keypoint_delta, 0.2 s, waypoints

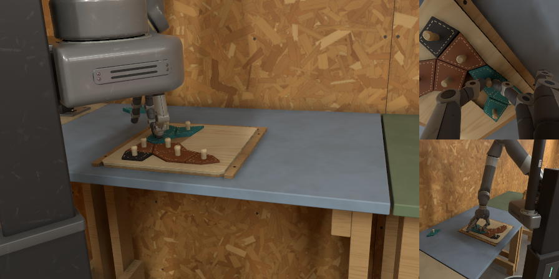R -155 322 1097, -2 100 6, -41 -6 91, 10, tips 0 -19 175, 30 105 172, 0 14 177, -30 95 176. Base. Camera 366, -1 31 95, 100 5 0

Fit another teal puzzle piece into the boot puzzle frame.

R500500501496499507504501490t500503499i500502499m500494498r500501500
